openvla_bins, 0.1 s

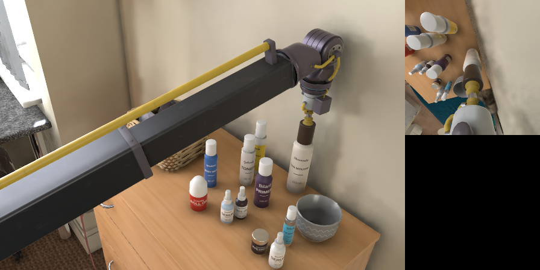R 249 -21 875, 0 83 56, 84 -30 44, 0. Camera 667, 0 -83 -56

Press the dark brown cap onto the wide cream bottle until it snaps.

128 128 128 128 128 128 0
